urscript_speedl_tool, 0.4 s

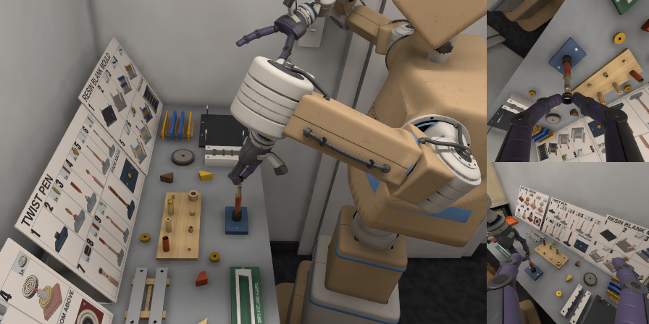R 69 402 960, -71 45 -55, -63 -4 78, 126, tips 0 -74 146, 0 74 147. L 39 622 721, -25 95 22, -66 0 -75, 12, tips 0 14 146, 0 -15 146. Base. Camera 784, 5 62 78, 100 -7 0

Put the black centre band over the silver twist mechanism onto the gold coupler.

speedl(in_tool([0.000, 0.000, 0.000, 0.00, 0.00, 0.00]), a=5) # right
rq_move(0) # right
set_thumb([0.000, 0.000, 0.000]) # right
set_index([0.000, 0.000, 0.000]) # right
speedl(in_tool([0.005, 0.002, 0.022, 0.00, 0.00, 0.00]), a=5) # left
rq_move(255) # left
set_thumb([0.000, 0.000, 0.000]) # left
set_index([0.000, 0.000, 0.000]) # left
set_base([0.000, 0.000, 0.000])
